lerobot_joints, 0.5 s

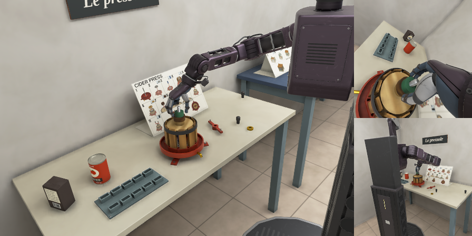R joints 64 30 -79 97 54 -56 23, 519 10 178, 0 1 -100, 70 72 0, 46, tips 13 10 105, 20 69 106, 6 69 105, -8 33 55, -18 32 50. Torso joints 667. Base. Camera 8 852 670, 47 -75 -47, -87 -49 -8
{"j1.pos": 64.0, "j2.pos": 30.2, "j3.pos": -78.7, "j4.pos": 97.4, "j5.pos": 54.1, "j6.pos": -55.5, "j7.pos": 23.1, "grip.pos": 57, "thumb_x.pos": 12.5, "thumb_y.pos": 10.0, "thumb_z.pos": 104.7, "index_x.pos": 20.2, "index_y.pos": 69.0, "index_z.pos": 105.7, "middle_x.pos": 5.6, "middle_y.pos": 68.7, "middle_z.pos": 105.4, "ring_x.pos": -8.5, "ring_y.pos": 33.4, "ring_z.pos": 55.3, "little_x.pos": -18.3, "little_y.pos": 32.3, "little_z.pos": 49.9, "t1.pos": 666.8, "forward.pos": 0.0, "left.pos": 0.0, "turn_left.pos": 0.0}

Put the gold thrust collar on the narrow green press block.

{"j1.pos": 66.9, "j2.pos": 30.4, "j3.pos": -77.4, "j4.pos": 99.5, "j5.pos": 56.3, "j6.pos": -59.2, "j7.pos": 23.8, "grip.pos": 57, "thumb_x.pos": 12.6, "thumb_y.pos": 9.3, "thumb_z.pos": 104.7, "index_x.pos": 20.2, "index_y.pos": 69.9, "index_z.pos": 105.6, "middle_x.pos": 5.6, "middle_y.pos": 68.6, "middle_z.pos": 105.4, "ring_x.pos": -8.6, "ring_y.pos": 33.4, "ring_z.pos": 54.9, "little_x.pos": -18.1, "little_y.pos": 32.3, "little_z.pos": 49.9, "t1.pos": 666.8, "forward.pos": 0.1, "left.pos": -0.1, "turn_left.pos": 0.0}
